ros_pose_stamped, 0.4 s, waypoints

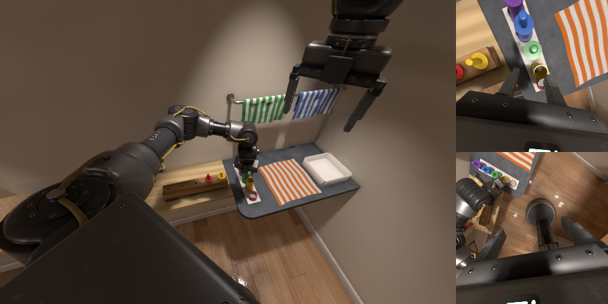R 454 54 618, 0 0 -100, 0 -100 0, 110. L 584 251 160, 27 8 -96, 27 -96 0, 49. Base. Head 35 44. Camera 118 45 781, 60 41 -69, 57 -82 0
right_pose: {position: {x: 0.4539, y: 0.0544, z: 0.6180}, orientation: {x: -1.000, y: 0.000, z: 0.000, w: 0.000}}
right_gripper: {position: 0.1100}
left_pose: {position: {x: 0.5838, y: 0.2505, z: 0.1605}, orientation: {x: -0.981, y: -0.134, z: -0.138, w: 0.020}}
left_gripper: {position: 0.0485}
base: {forward: 0.0000, left: 0.0000, turn_left: 0.000}
head: {pan: 0.603, tilt: 0.761}

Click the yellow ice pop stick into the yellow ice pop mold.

right_pose: {position: {x: 0.4537, y: 0.0560, z: 0.6179}, orientation: {x: -1.000, y: 0.000, z: 0.000, w: 0.000}}
left_pose: {position: {x: 0.5561, y: 0.3344, z: 0.1582}, orientation: {x: -0.986, y: -0.119, z: -0.119, w: 0.017}}
left_gripper: {position: 0.0406}
